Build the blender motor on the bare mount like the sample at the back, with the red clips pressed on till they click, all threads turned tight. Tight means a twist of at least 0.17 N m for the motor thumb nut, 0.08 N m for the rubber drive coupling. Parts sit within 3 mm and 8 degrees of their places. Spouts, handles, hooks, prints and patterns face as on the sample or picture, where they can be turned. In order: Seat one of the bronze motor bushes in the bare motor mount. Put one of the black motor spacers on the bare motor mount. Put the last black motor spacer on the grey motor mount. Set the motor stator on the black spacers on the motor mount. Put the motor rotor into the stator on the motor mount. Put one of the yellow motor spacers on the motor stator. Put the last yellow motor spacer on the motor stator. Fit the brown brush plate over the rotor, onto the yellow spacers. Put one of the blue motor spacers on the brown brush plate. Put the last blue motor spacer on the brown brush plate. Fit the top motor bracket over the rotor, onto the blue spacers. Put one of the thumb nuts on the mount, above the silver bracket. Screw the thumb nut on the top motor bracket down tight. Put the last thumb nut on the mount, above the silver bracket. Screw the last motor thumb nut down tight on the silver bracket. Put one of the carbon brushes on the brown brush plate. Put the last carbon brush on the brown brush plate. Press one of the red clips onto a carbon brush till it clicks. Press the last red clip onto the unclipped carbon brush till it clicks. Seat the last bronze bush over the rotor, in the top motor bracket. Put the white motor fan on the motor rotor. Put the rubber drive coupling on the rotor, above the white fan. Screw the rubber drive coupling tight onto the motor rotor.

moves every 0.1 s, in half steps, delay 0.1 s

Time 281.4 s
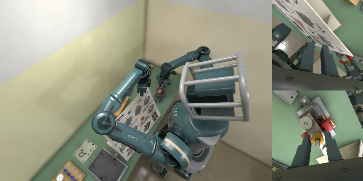C553 R549706415499600500558500418027e618647446 L507658365500600499506501600014e467617303

R500488500
hold
hold
R500500500
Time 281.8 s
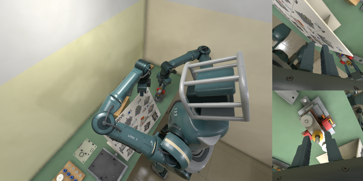C553 R549704415500600500558500418027e618646446 L507658365500600500506500600014e467617303

hold
R500500500500500500484
hold
hold
hold
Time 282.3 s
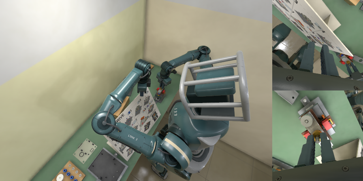C553 R549704415500600500558500418011e618646446 L507658365500600500506500600014e467617303

R500502500
R500504500
R500508500
R500514500
R500518500
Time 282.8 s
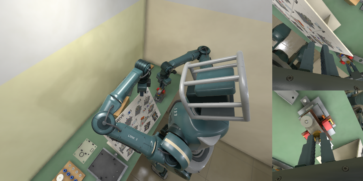C553 R549705415500600500558500418011e618646446 L507658365500600500506500600014e467617303

R501524498e496500500
R500530500501500498500e495506501
R502534501e499510502
R502534501
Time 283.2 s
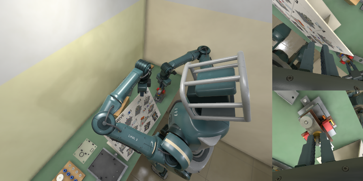C553 R549707415500600501558501418011e617646446 L508658365500600500506500600014e467617303

R502532501
hold
hold
R502524501
R502510501
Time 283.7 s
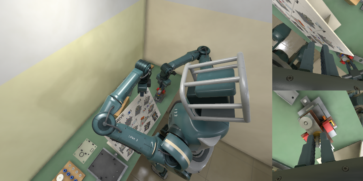C553 R549707415500600501558501418011e617646446 L508658365500600500506500600014e467617303

R500488500
R500464500
R501456498
R501468498
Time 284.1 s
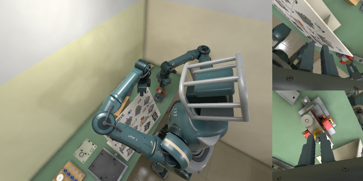C553 R549701415500600501558501418011e617644446 L507658365500600499506501600014e467617303

R502486501
hold
hold
hold
R500490504 L491496495500496500540
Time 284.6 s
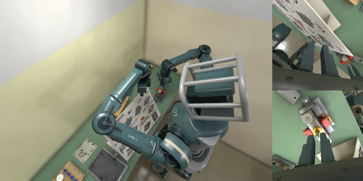C553 R549699415500600501558501418011e618644446 L507658365500600500506500600014e467617303

R501478510500504500500 L479490488500490500540
R506468529500518500500 L453490473499476497540
R512462554500532500500 L426494456500462496540
R515462576500544500500 L405500444500452496538e477518410
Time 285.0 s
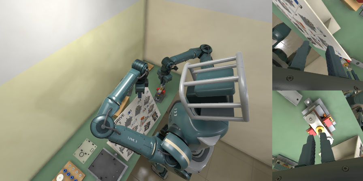C553 R551693421500600501547501412011e622643445 L497656359502600500488501599047e464619294

R519468590500552500500 L395504438502446497500e481522403
R521470598500554500500 L390506438503444495500e488528407
R523470599500556500500 L390508438501444494500e493532413
R523470599500556500500 L390508438502444497500e499530423
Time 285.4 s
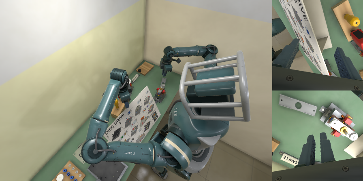C553 R555686439500600500513500401011e630642443 L477657348505600502453500588076e461625274

R523470599501556498500 L391510436502444497500e504528430
R521472594501554498500 L394516435504444498500
R519474586503548499500 L398526433504444498500
R514480564503536499500 L403540431504444498500
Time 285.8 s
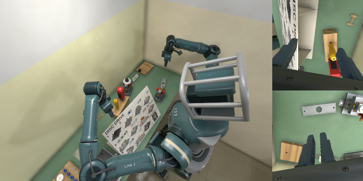C553 R560680460500600500472500404011e631642442 L453660334506600508421500561076e462632259

R507488539500522500500 L410550428503444499500
R502494517500510500500 L421558426504444500500
L434566424504444500500
R500500500 L448574416504444500500
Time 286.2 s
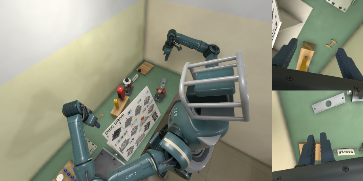C553 R562678468500600500458500409011e630641443 L435672318503599513403500522076e466642246

L460580414504444500500
L471584411504444500500
L477582410506444501500
L490574403505444503500
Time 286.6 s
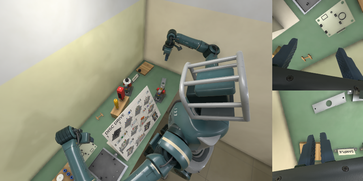C553 R562678468500600500458500409011e630641443 L426689299497599517402501480076e476651231

L504568398505444503500
L516562394505446503500e583542438
L523560390503444502500
L525558391502444504500
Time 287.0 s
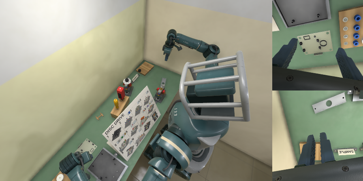C553 R562677467500600500458500409011e630641443 L427704277488598518419500441076e493659217

L527558388502444504500
L527556388502446504500e591530468
L526558390502446504500e586528476
L522560404502452504500e572520484
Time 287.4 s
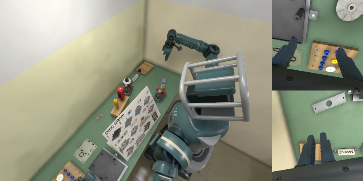C553 R562678467500600500458500409011e630641443 L433717252478597512451500413076e513666209

L518556422501462503500e553518492
L511544451499476502500e530512497
L504530477499488502500
L502516492
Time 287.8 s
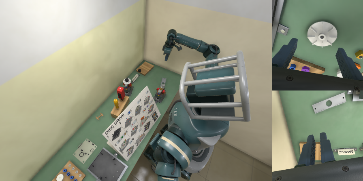C553 R562678467500600500458500409011e630641443 L436728238474596507474500403076e521668208

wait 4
L499500502
hold
L499500502
hold
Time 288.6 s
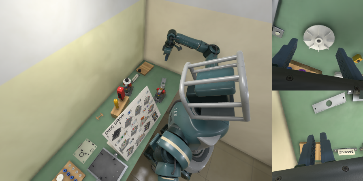C553 R562678467500600500458500409011e630641443 L436729238474596507475500403076e521668208

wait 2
L498504499500508500500
L498510499500516500500
L501522498500522500500
L501530498500522500500
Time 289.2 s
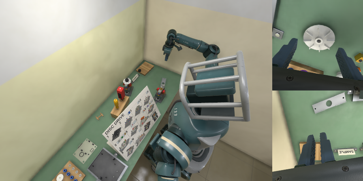C553 R562678467500600500458500409011e630641443 L436730237474596509467500406076e520668208

L498528499500514500500
L498522499e496508502
L500512500
hold
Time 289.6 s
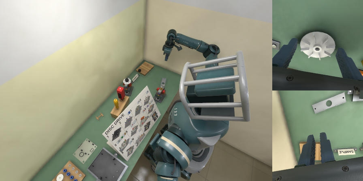C553 R562678467500600500458500409011e630641443 L436736237475596511459500409076e520669208

hold
L500500500500500500481
hold
hold
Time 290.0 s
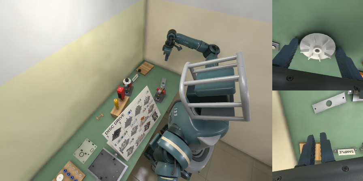C553 R562678467500600500458500409011e630641443 L436736237475596511459500409064e520669208

hold
L500498500
L500488500
L500474504500500500496
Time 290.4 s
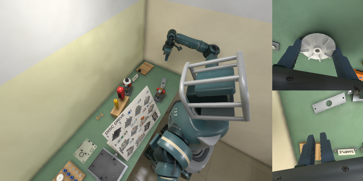C553 R562678467500600500458500409011e630641443 L436735237475596511459500409060e520669208

L497454521500504500500
L492438542500510500500e483492502
L484434570500518500500e465490505
L480434593500526500500e445490511
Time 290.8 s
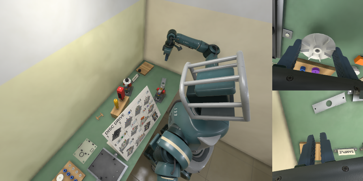C553 R562678467500600500458500409011e630641443 L434723246476596513452500412060e516666208

L478434605500528500500
L478434608500528500500
L478436608501530498500
L477436610501530498500
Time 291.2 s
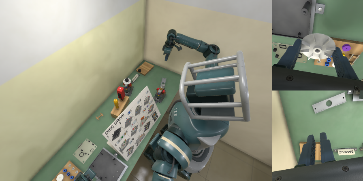C553 R562678467500600500458500409011e630641443 L430709269480596518434500425060e500661213

L477436610500528500500
L478434608502528501500
L483434608502528501500
L490438608500528500500
